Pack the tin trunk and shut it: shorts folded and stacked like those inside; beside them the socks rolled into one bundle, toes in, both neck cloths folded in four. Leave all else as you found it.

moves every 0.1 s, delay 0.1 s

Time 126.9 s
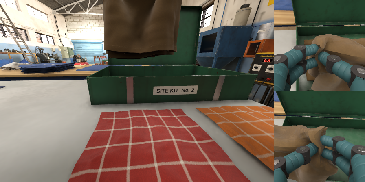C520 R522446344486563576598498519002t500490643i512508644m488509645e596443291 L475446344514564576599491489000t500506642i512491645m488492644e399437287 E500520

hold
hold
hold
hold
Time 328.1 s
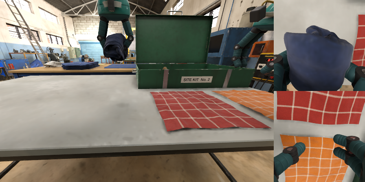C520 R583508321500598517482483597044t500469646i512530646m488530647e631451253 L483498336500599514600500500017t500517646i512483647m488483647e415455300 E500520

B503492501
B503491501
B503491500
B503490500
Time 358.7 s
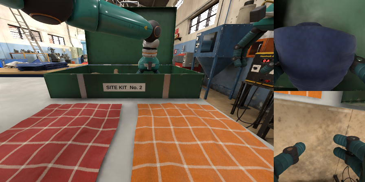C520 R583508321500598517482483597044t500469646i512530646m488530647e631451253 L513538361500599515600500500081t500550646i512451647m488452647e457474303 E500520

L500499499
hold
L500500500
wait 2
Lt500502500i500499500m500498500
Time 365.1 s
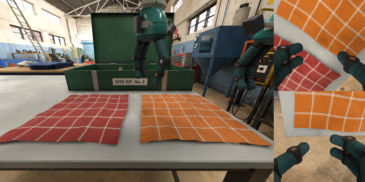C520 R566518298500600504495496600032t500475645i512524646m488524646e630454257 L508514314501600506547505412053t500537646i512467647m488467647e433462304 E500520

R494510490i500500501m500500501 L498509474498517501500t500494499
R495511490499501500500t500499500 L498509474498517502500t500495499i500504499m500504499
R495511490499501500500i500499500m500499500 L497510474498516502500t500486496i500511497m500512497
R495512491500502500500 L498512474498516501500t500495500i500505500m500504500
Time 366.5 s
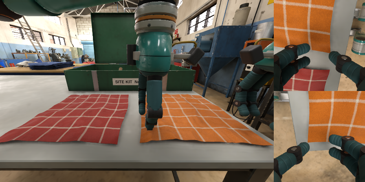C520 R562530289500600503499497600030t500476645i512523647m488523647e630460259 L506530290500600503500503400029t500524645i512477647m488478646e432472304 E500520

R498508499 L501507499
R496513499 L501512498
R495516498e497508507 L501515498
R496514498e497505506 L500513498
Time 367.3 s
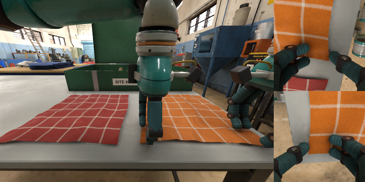C520 R560537288500600502499498600030t500476645i512523647m488523647e629464263 L506537289500600502500502400029t500524645i512477647m488478646e433477304 E500520

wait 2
R500501500 L500501500
R500503500 L500503500
R500505500 L500505500
R500506500 L500506500
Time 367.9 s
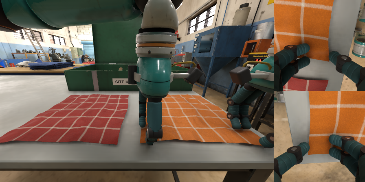C520 R560538288500600503499497600030t500476645i512523647m488523647e629464263 L506538289500600502500502400029t500524645i512477647m488478646e433477304 E500520

R500506500 L500506500
R500504500 L500504500
L500504500500500501500
hold
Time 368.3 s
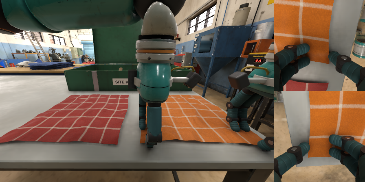C520 R560540288500600502499498600029t500476645i512523647m488523647e629465263 L506539289501600502500502400029t500523645i512477647m488478646e433478304 E500520

Rt500499501 Lt500502501
L500503501
Rt500501501i500498500m500498500
R501502502t500503499i500496499m500496499 L500503502t500497499i500504499m500503499
R501502503t500509498i500492498m500492498 L500502502t500491497i500508498m500507498
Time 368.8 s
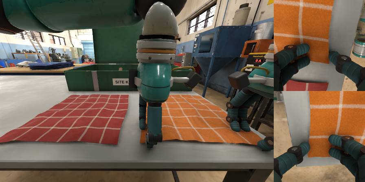C520 R560540288500600502499498600028t500477645i512522647m488522647e629465263 L506539289500600502500502400029t500523645i512477647m488478646e433478304 E500520

R500502504t500517494i500486496m500486496 L500502503t500481493i500515495m500514496
R500501503t500518493i500486495m500486495 L500501503t500480492i500515495m500515495
R500500502t500522490i500482493m500482493 L500500503t500478489i500519493m500519493
R500499502t500515493 Lt500487495i500512496m500512496
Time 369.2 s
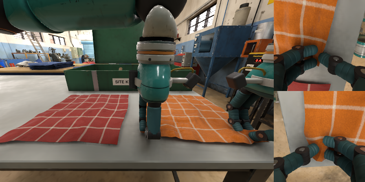C520 R560540289500600502499498600000t500494639i512508642m488508642e628466263 L506540290500600502500502400000t500504638i512492642m488492642e433478303 E500520

R500499503t500510496i500491497m500490497 L500500502t500514509i500492506m500492506
R500500503 L500500503t500511508i500492505m500494505
R500500502i500491497m500489496 L500500503t500503503i500500501m500501501
R500500502t500513493i500488495m500486494 L500500502t500488494i500510496m500511495
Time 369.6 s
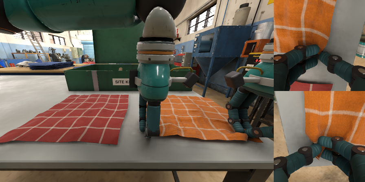C520 R560540290500600503499497600000t500495640i512506643m488508643e628466264 L506540291500600502500502400001t500509643i512491645m488490646e433478303 E500520

R500500503t500515492i500487494m500485493 L500500502t500486494m500511495
R500500503t500517491i500486494m500484493 L500500502t500488494i500510496m500510496
R500500502m500483492 L500500503t500484490i500514493m500514493
R500500502t500516491i500490496m500482492 Lt500483490i500515493m500515493
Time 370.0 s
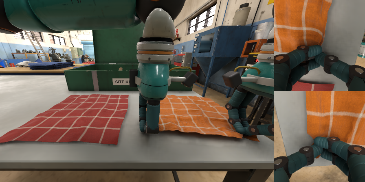C520 R560540291500600503499497600000t500498640i512499641m488508644e628466264 L506540292500600502500502400000t500502640i512496643m488496643e433478303 E500520

Rt500516491m500480491 Lt500483490i500515493m500515493
Ri500489495 Lt500484490m500514493
Rt500516490 Lt500483490i500514493m500515493
Rt500516490i500488494m500480489 Lt500483489m500515492
Rm500479489 Li500515492
Lt500482488m500516491
hold
Rt500517490i500488494
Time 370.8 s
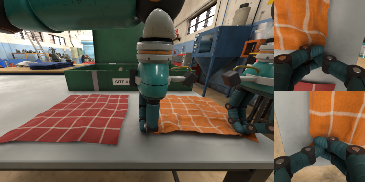C520 R560540292500600503499497600000t500500640i512500642m488507646e628466264 L506540292500600502500502400000t500500641i512499643m488498644e433478303 E500520

hold
Ri500487493
hold
Rt500517489m500478488
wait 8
R500497500 L500496501
R500493500 L500492501
R500490500 L500490500i500515492
R500490500 L500490500i500515492
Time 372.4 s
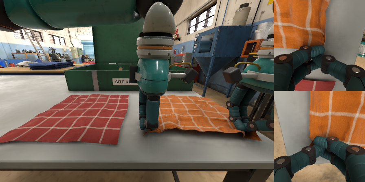C520 R560538292500600503499497600000t500500640i512499642m488506646e628465264 L506537293500600502500502400000t500498640i512500643m488500643e433477304 E500520

R500490500 L500490500
R500490500 L500490500
L500494500m500515492
R500498500
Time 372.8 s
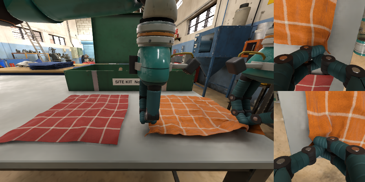C520 R560534292500600503499497600000t500500640i512499642m488506646e628463263 L506533293500600503500503400000t500498640i512500643m488500643e433474304 E500520

hold
Lt500485491i500513493m500513493
Lt500489493i500510495m500510495
R499501500 L501500500t500494496i500505498m500505498
R498501500 L502500500t500506501i500495501m500495501
R497502500 L504500500t500516504i500487503m500487503
R496502501 L505501500i500488503m500488503
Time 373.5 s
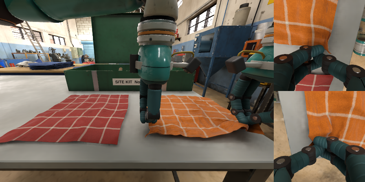C520 R559534292500600503499497600000t500500640i512499642m488506646e628463264 L507533292500600502500502400000t500500641i512499644m488498644e433474304 E500520

R495502501 L506501500t500517505i500486504m500486504
R495502501 L506500500i500492502m500492502
R496502500 L506500500t500507500i500493500m500493500
R496502501 L505501500t500505500
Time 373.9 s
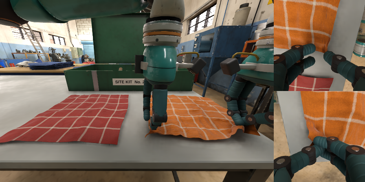C520 R557535292500600502499498600000t500500640i512499642m488506646e627465266 L509533292499600502500502400014t500516645i512485647m488485647e436474304 E500520

R496503501 L505504500t500505500i500495499m500495499
R496503501 L505507500t500504501i500495500m500495500
R497502501 L504507500m500497500
R498502501500501501500 L502505500i500498500
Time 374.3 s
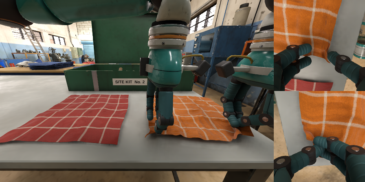C520 R556536292500600503499497600000t500500640i512499642m488506646e626466268 L511535292500600502500502400026t500522645i512479647m488479647e438475304 E500520

R499501500 L501503500i500500499
R499500500500500500500 Li500501500
hold
R500500500
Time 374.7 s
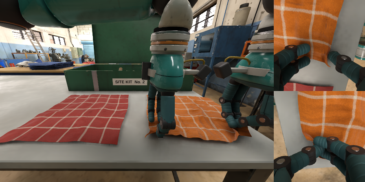C520 R555536293500600503500497600000t500500640i512499642m488506646e625467268 L512536292500600502500502400028t500523646i512478646m488478647e438476304 E500520

hold
L500501500
L500503500
L500505500
L500507500
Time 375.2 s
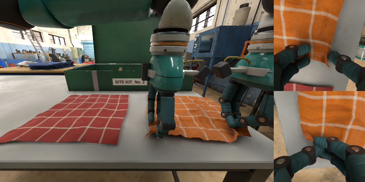C520 R555536293500600503500497600000t500500640i512499642m488506646e625467268 L512537292500600502500502400028t500523646i512478647m488478647e438477304 E500520

L500506500
L500504500
hold
hold
L500502501t500499500m500501500
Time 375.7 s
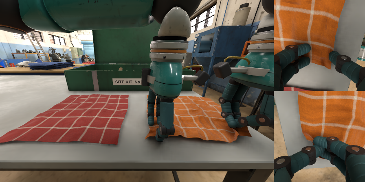C520 R555536293500600503500497600000t500500640i512499642m488506646e625467268 L512539292500600502500502400028t500523645i512478647m488478647e438478304 E500520

hold
L500501502t500498499i500502499m500502499
Lt500491497i500508498m500507498
L500501502t500481493i500515495m500514495
L500501502t500474488i500521492m500521492
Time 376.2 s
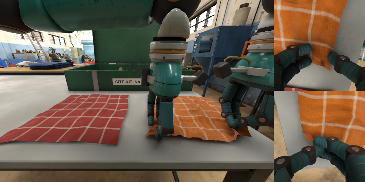C520 R555536292500600503500497600000t500500640i512499642m488506646e625467268 L512539293500600502500502400018t500518644i512483645m488482645e438478304 E500520

L500500502t500477488i500519492m500519492
Lt500487494i500513496m500513496
L500500501t500492498i500508498m500509498
L500500501t500494499i500506499m500507499
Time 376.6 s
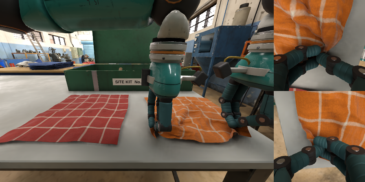C520 R555536292500600503500497600000t500500640i512499642m488506646e625467268 L512539293500600502500502400000t500504639i512494642m488493643e438478304 E500520

Lt500495499i500505499m500506498
L500500501t500498500i500503499m500504499
Lt500501501i500501500m500502500
Lt500503502i500499501m500501501
Lt500504503i500499501m500500501
Lt500504503i500499501m500499501
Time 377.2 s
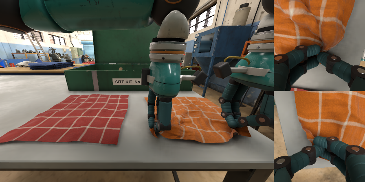C520 R555536293500600503500497600000t500500640i512499642m488506646e625467268 L512539294500600502500502400000t500506641i512493645m488493645e438478304 E500520

Li500499501
hold
Lt500502501m500499500
L500501501t500503502i500498501m500498501
hold
L500501502t500504502i500499501
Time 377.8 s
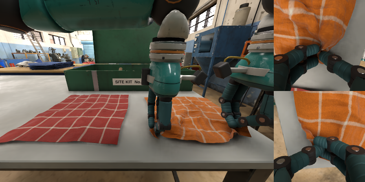C520 R555536292500600503500497600000t500500640i512499642m488506646e625467268 L512539294500600502500502400000t500508644i512492646m488491646e438478304 E500520

L500501502t500498501i500504500m500504500
L500501502
Lt500497501i500505500m500505500
Lt500497501i500505500m500505500
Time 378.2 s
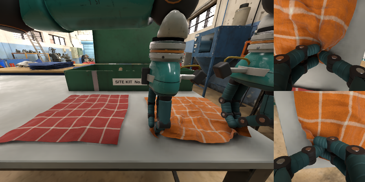C520 R555536293500600503500497600000t500500640i512499642m488506646e625467268 L512539295500600502500502400000t500507645i512493647m488493646e438478304 E500520

Lt500496501i500505500m500505500
Lt500501500i500506499m500506499
Lt500487494i500512495m500512495
Lt500476486i500520489m500520489
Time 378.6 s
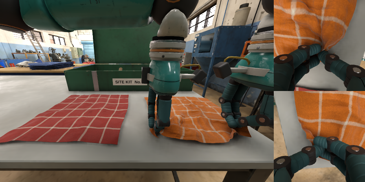C520 R555536293500600503500497600000t500500640i512499642m488506646e625467268 L512539295500600502500502400000t500507646i512495648m488495648e438477304 E500520

Lt500469480i500525485m500525485
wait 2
R500495502 L498496501
R500490504499500500500 L497490502499500500500
R500484507498500500500 L496482503
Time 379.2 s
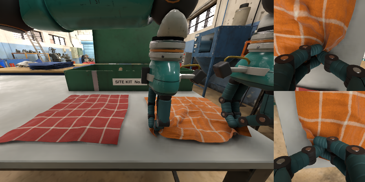C520 R555535293500600503500497600000t500500640i512499642m488506646e625466268 L512538295499600502500502400000t500505645i512497647m488496647e438477304 E500520

R500479508 L494476503498500500500
R500477508500500500500 L495473503499500500500
R501477507502500500500 L496472504501500500500
R501476506502500500500 L497472504503500500500
